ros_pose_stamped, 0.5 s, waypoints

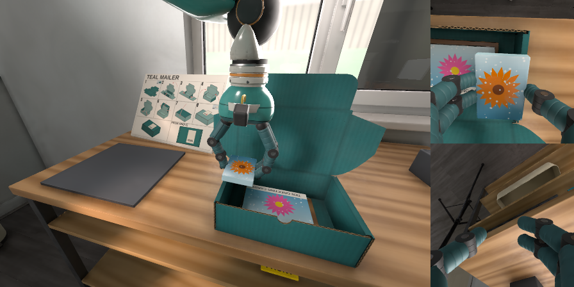R 425 -207 932, 23 -1 -97, 1 100 -1, 35, tips 0 -27 145, 12 25 146, -12 25 147. L 398 228 896, -1 1 -100, -48 88 1, 50, tips 0 32 145, 12 -35 146, -12 -35 146. Base. Head 46 24. Camera 173 66 1066, 64 65 -41, 72 -70 0
right_pose: {position: {x: 0.4248, y: -0.2067, z: 0.9324}, orientation: {x: 0.003, y: 0.993, z: -0.006, w: 0.116}}
right_gripper: {position: 0.0349}
right_thumb: {thumb_x: 0.0000, thumb_y: -0.0267, thumb_z: 0.1455}
right_index: {index_x: 0.0115, index_y: 0.0253, index_z: 0.1465}
right_middle: {middle_x: -0.0115, middle_y: 0.0254, middle_z: 0.1466}
left_pose: {position: {x: 0.3982, y: 0.2281, z: 0.8961}, orientation: {x: 0.246, y: -0.969, z: -0.007, w: 0.004}}
left_gripper: {position: 0.0498}
left_thumb: {thumb_x: 0.0000, thumb_y: 0.0322, thumb_z: 0.1449}
left_index: {index_x: 0.0115, index_y: -0.0347, index_z: 0.1464}
left_middle: {middle_x: -0.0115, middle_y: -0.0346, middle_z: 0.1462}
base: {forward: 0.0000, left: 0.0000, turn_left: 0.000}
head: {pan: 0.798, tilt: 0.427}

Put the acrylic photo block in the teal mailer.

right_pose: {position: {x: 0.4247, y: -0.2070, z: 0.9326}, orientation: {x: 0.003, y: 0.993, z: -0.006, w: 0.116}}
right_gripper: {position: 0.0353}
right_thumb: {thumb_x: 0.0000, thumb_y: -0.0268, thumb_z: 0.1460}
right_index: {index_x: 0.0115, index_y: 0.0257, index_z: 0.1470}
right_middle: {middle_x: -0.0115, middle_y: 0.0257, middle_z: 0.1471}
left_pose: {position: {x: 0.4460, y: 0.1616, z: 0.8699}, orientation: {x: 0.249, y: -0.968, z: 0.002, w: 0.006}}
left_gripper: {position: 0.0352}
left_thumb: {thumb_x: 0.0000, thumb_y: 0.0069, thumb_z: 0.1363}
left_index: {index_x: 0.0115, index_y: -0.0128, index_z: 0.1414}
left_middle: {middle_x: -0.0115, middle_y: -0.0126, middle_z: 0.1412}
base: {forward: 0.0000, left: -0.0003, turn_left: 0.000}
